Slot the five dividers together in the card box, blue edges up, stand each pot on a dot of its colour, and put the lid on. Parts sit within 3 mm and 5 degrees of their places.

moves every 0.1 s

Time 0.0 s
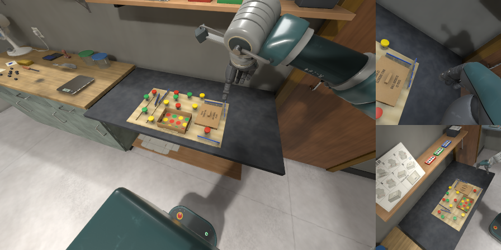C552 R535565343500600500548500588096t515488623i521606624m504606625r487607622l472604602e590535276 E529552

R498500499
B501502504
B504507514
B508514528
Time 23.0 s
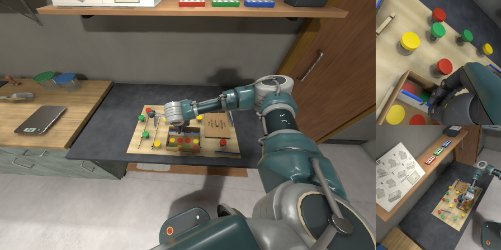C552 R486636348502599484516516598000t516540625i523552626m505554625r490543556l478542551e562562329 E479552

R499501495510500499500
R499502494512500500500
R499505494512500500500e495505501
R499507494511500499500e492505502
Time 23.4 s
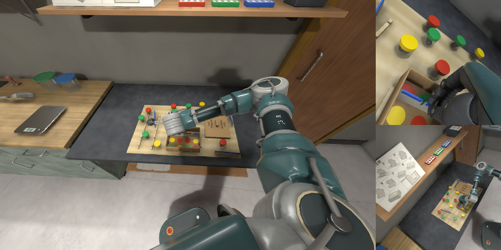C552 R486637347502600500515499599000t516540625i523552626m505554625r490543556l478542551e560564329 E479552

R499509495510500499500t505522491i497488495m500488494
R499508497
R499506498502500500500
hold
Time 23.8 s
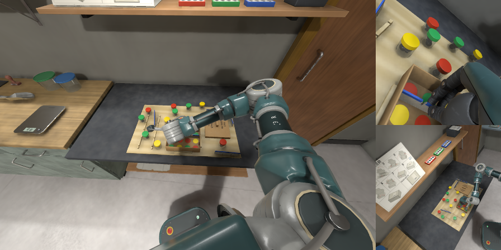C552 R486640346503600507515492599000t516540625i523552626m505554625r490543556l478542551e558566329 E479552

Rt504522491
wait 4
R499499499
hold
Rt503522491
hold
hold
R499499499500499500500t502512496i499494498m501494497
R499499499500498500500t501500500i500499500m500499500
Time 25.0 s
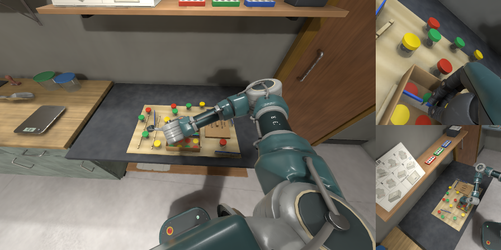C552 R486640346503600507514493599000t516540625i523552626m505554626r490543556l478542551e558566329 E479552

Rt500499500i500501500m500501500
Rt500499500i500502500m499502500
R499499498t500499499m499502499
R500495498t500498500i500503500m499503500
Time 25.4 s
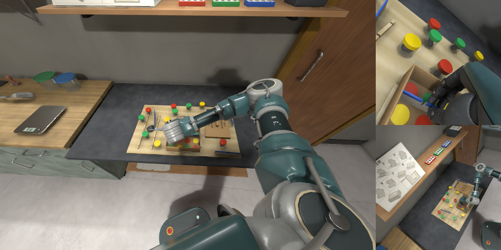C552 R486640346503600507513493599003t515538625i523555626m504556625r490543556l478542551e558566329 E479552

R500484499t500492500i500509500m500508500r500499504l500499503
R501475500500501500500t500491500i500510499m501509500
R507475503500504500500m502506500r500498507l501498506
R514482508500508500500i501504500e512487498
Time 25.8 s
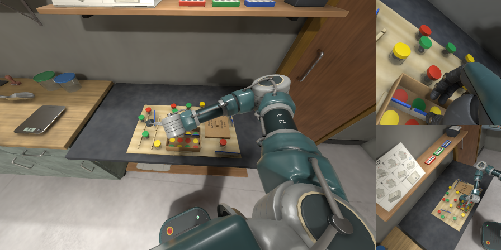C552 R488631347503600507517493598020t515529625i523564625m505565625r490541561l478540556e561562329 E479552

R524491513500513500500r500501503l500500503
R531497518500517500500r500500502l500500502
R534500519499519501500r500500502
R535499520499519501500r500499503
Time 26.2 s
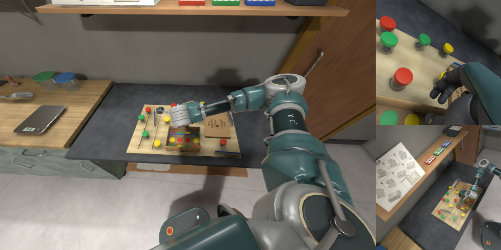C552 R499629354503600506537494593021t515528625i524565626m506565626r490541564l478539558e567560327 E479552

R535500520499519500500r500499501l501500501e518498492
R535500520499519500500r500499501e515496493
R535500520500519500500e514498493
R535500520500519500500l500500501e514499493
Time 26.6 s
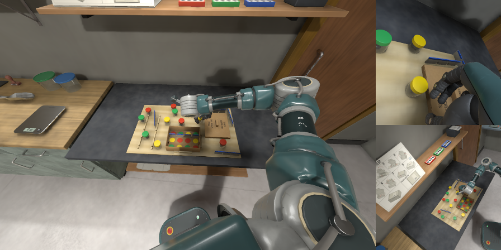C552 R515630364503600503564496577022t515528625i524565626m506565626r490540566l479539559e574560323 E479552

R536499520500520500500e511499494
R535499520499519501500e511498494
R535499520500519501500
R535499520500519501500
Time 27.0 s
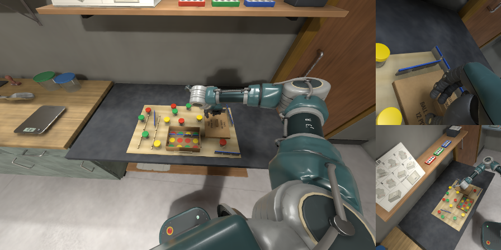C552 R530630373502600501583498556022t515528625i524565626m506565626r490540566l479539560e578559321 E479552

R536500519500519500500
R535500519500519500500
R535499520501519501500
R535499520500519501500e500499500
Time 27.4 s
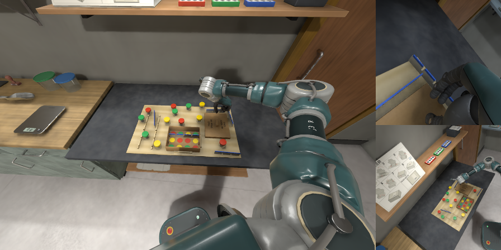C552 R545630382500600501595499531022t515528625i524565626m506565626r490540566l479539560e580560320 E479552

R533499518500519500500e495500503
R529500516500518500500e493502504
R524504513500515500500e492504505
R519508510501511500500
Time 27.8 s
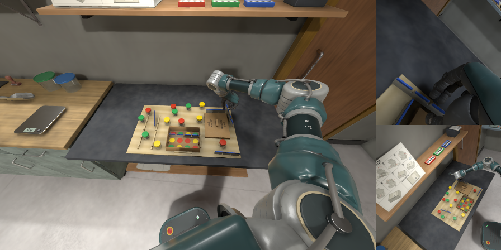C552 R556631388500600499600500510022t515528625i524565626m506565626r490540566l479539560e578561321 E479552

R516513508501506500500
R514517506
R508513504
hold
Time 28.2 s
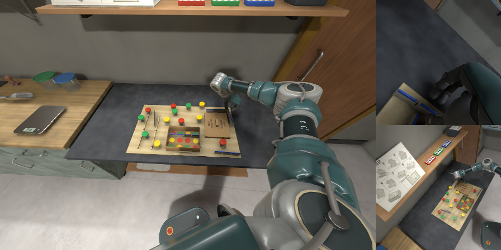C552 R562637391499600500600501504022t515528625i524565626m506565626r490540566l479539560e577563321 E479552

hold
hold
hold
hold
R500505499501501501500t500506500i500494500m500495500
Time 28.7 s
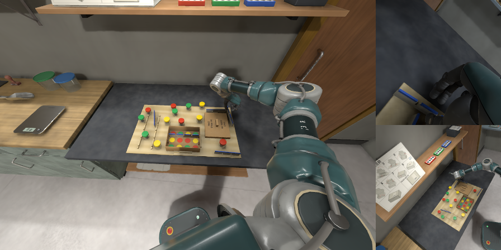C552 R562637391500600500600500504022t515528625i524565626m506565626r490540566l479539560e577563321 E479552

R500510499
R499512499t500506500i500493500m500494500
R499510499t500505500i500493500m500494500
Rt499505500i500493500m500494500
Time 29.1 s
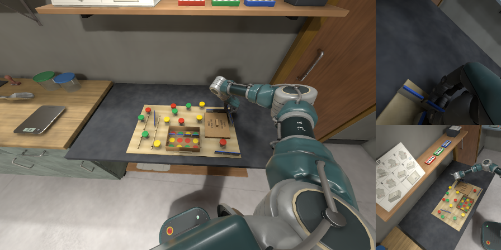C552 R562642391499600501600501504006t516536625i524556626m506557626r490540566l479539560e576565321 E479552

R500501498t499505500i500493500m500494500
Rt500505499m500494499
Rt500502499i499497499m500499499
Rt501510496i498494497m500497497r500500499l500500499
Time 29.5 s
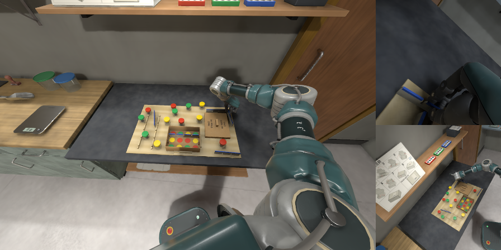C552 R562642391499600501600501504000t515538625i524552626m506553626r490540566l479539560e576566321 E479552

Rt502518493i497491496m500493496r500500497l501500497
Rt503522491i497490496m499490495
R499496499i497490496r500500497
R499484499r500500497l501500498
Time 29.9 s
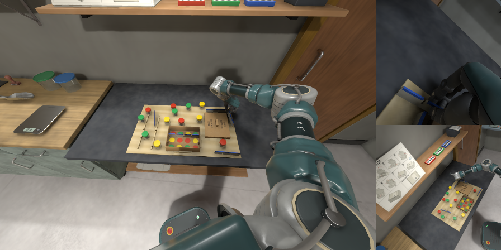C552 R562641391499600501600501504000t515540624i523552626m505553625r490540563l479539557e576565321 E479552

R499470498i498489495l501500498
R494460494r500500497l500500498e507483498
R488459490500498500500r500500497l500500498e507482498
R484470487499493502500
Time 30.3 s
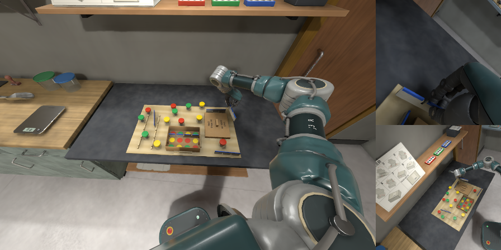C552 R559628390499600501600501505000t515540624i524551625m505553625r490540560l479540554e579559320 E479552

R481484485499486504500r500501497l500501498
R475493482498482506500
R469497478498481506500
R465499475498481506500r500501499l500501499
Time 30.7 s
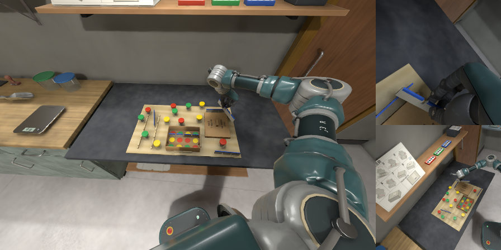C552 R547623381491600498595509531000t515540624i524551625m505553625r490540557l479541552e584557317 E479552

R464499475498481507500
R464499475498481507500e505498496
R464500474498481506500r499501499l500501499e504497497
R462500474497481506500e500498500
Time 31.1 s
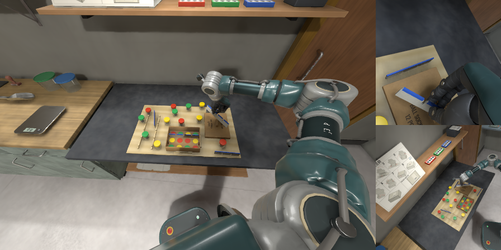C552 R532624371484598491582518555000t515540624i524551625m505553625r490541556l478542551e587557315 E479552

R460500473497481506500
R458499472496481505500r500502500
R457499470495481504500
R456499471495481504500
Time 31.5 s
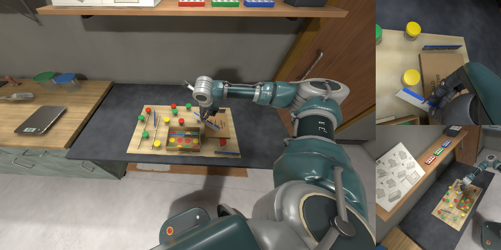C552 R514623359481596481562527574000t515540624i524551625m505553625r490543556l478542551e584558317 E479552

R456499471495481505500e485500510
R460500473495481505500
R464501475496482504500
R466505477497485503500
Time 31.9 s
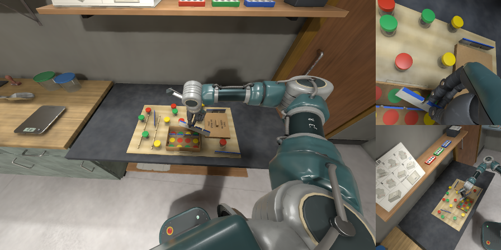C552 R499624348482594470539535585000t515540624i524551625m505553625r490543556l478542551e578558321 E479552

R467509478497489502500
R470513480497492501500
R475513483498493501500e483506508
R485508489499496501500e489501505
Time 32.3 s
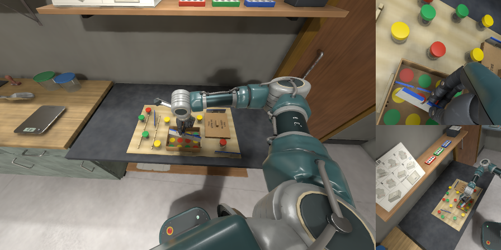C552 R487629340485592465528538588000t515540624i524551625m505553625r490543556l478542551e570561325 E479552

Re498500501
hold
R500500499500500500500
R499501499500500499500
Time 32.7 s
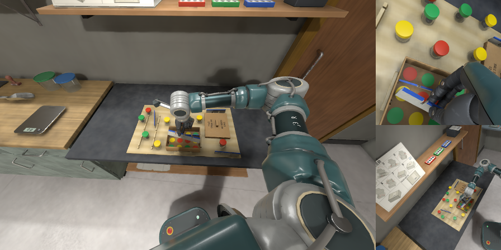C552 R487629340484592465528538588000t515540624i524551625m505553625r490543556l478542551e569562326 E479552

R498506499499502496500
R498512499498503493500
R497513498498497494500
R497510497499489497500
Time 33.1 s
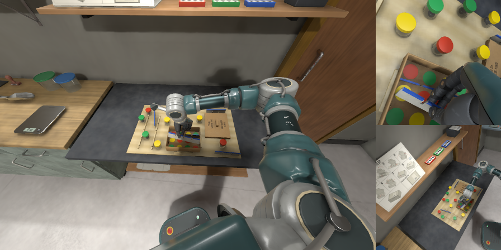C552 R486634340492592462529539588000t515540624i524551625m505553625r490543556l478542551e565563327 E479552

R497506496500484500500
R497505496501483500500
R497503497501489500500
hold
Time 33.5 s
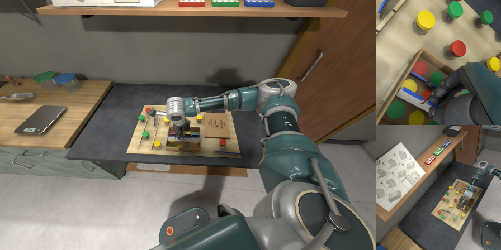C552 R486636339499593462512538592000t515540624i524551625m505553625r490543556l478542551e564564327 E479552

hold
hold
R500501498500500501500
R500502498500499501500
R500503498
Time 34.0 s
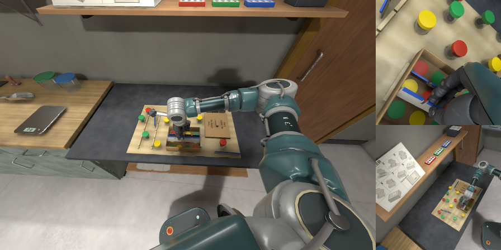C552 R486636339499592462511538592000t515540624i524551625m505553625r490543556l478542551e565564327 E479552

R500503499501500500500
R500502496507500499500
R499500494514500499500e498500501
R498499494512500500500e498499501
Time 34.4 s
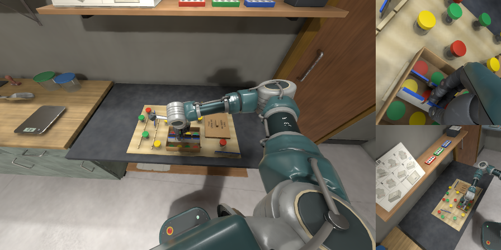C552 R486637338500595468511532594000t515540624i524551625m505553625r490543556l478542551e564565327 E479552

hold
hold
hold
R500499496507500499500
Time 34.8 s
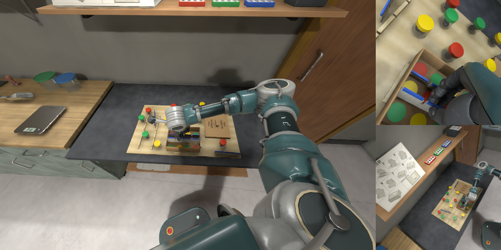C552 R486637338499597475511525596000t515540624i524551625m505553625r490543556l478542551e564564327 E479552

R500500493515500499500
R499502491519500499500
R499504492518500500500
R499507493515500500500
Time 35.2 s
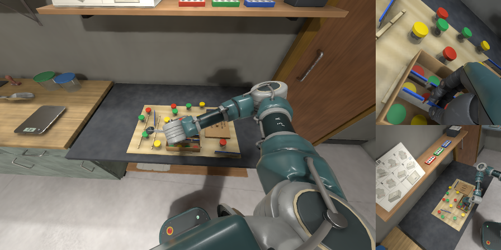C552 R486638336501600498511502599000t515540624i524551625m505553625r490543556l478542551e561568328 E479552

R499508495511500499500e489508502
R498507497507500499500e493505502
R499505498e498502501
R500503499
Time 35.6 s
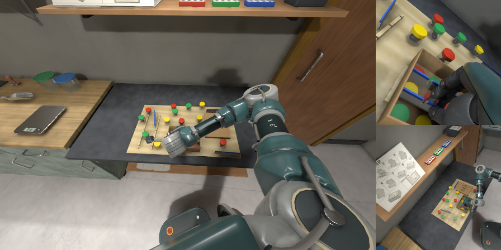C552 R486641336501600509511491599000t515540624i524551625m505553625r490543556l478542551e558570329 E479552

Ri496489495
hold
hold
R499501498
hold
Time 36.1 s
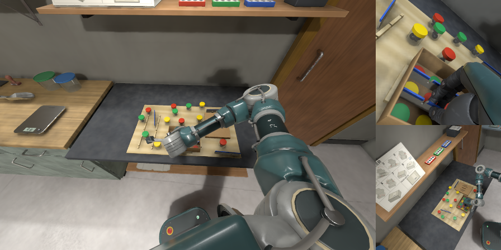C552 R486642336501600509511491599000t514540624i523551625m505553625r490543556l478542551e557570329 E479552

R500501499
hold
hold
hold
R499500499500499500500t502510497i499494498m500495498
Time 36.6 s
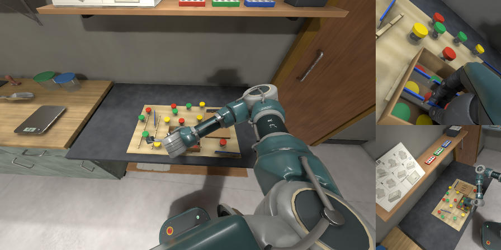C552 R486642336501600509511491599000t514540624i523552625m505553625r490543556l478542551e557570329 E479552

R499500498500498500500t501500500i500499500m500499500
Rt500499500i500501500m500501500
R500500499t500499500i500502500m500502500
R500499499t500498500m500502500
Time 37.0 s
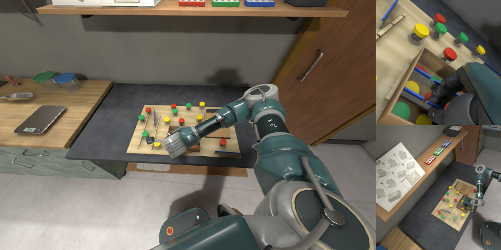C552 R486642336501600509510491599001t514538624i523553626m505554625r490543556l478542551e558570329 E479552

R499495499t500498500i500503500m500503500
R499484500t500491500i500510500m500508500r500498503l501498502
R498474501t501492500i500510500m500509500r500499503l500499503
R495473504500496500500t501494500m501507500r500498506l501498506
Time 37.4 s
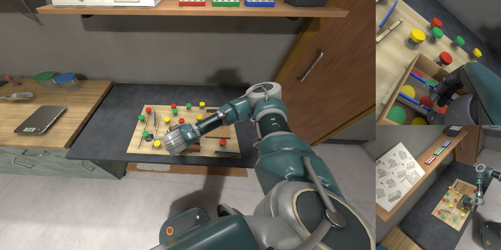C552 R486638336501600509510491599012t514533624i523559626m505560625r490542558l478541552e559568329 E479552

R491479508500492500500i501503500l500499504e507483501
R490488510499486500500e509483499
R490494509499483500500r500500502l500500502
R490498510499481500500r500500502
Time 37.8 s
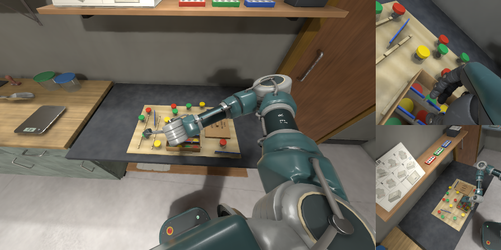C552 R482631340500600508495492600021t515529624i524564626m506565625r490541563l478540557e562562329 E479552

R489499512499481500500r500500502
R487500512499480500500r500500502l501500501
R486500513499480500500
R486499513500481500500r500499501
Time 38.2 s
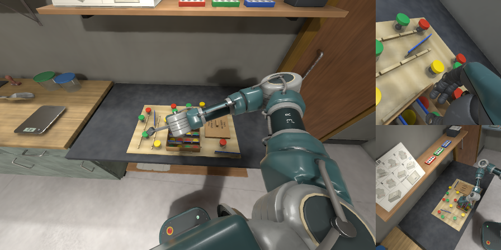C552 R477630346498600506464494593021t515529624i524564626m506565625r490541565l479540559e566559327 E479552

R487499513500481500500l500499501e504491499
R487500513499481500500e501490500
R487500513499481500500e498490501
R486500513499481500500e497491502
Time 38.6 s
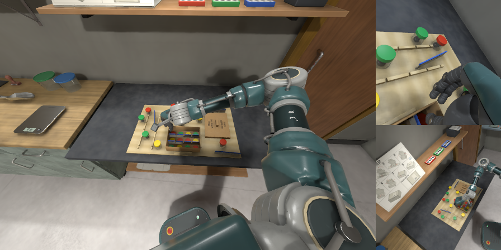C552 R472630351497600505443494582021t515529624i524564626m506565625r490540566l479539559e566555328 E479552

R487500513499480500500
R487500513499480499500
R486501512499481499500
R486500512499481499500
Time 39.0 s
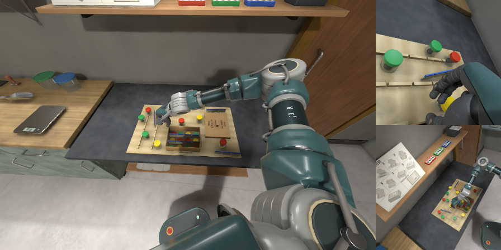C552 R466630357497600502422496563021t515529624i524564626m506565625r490540566l478539560e562550329 E479552

R486500512500480499500
R487499513500480499500
R487499513500481499500
R486499513500481499500
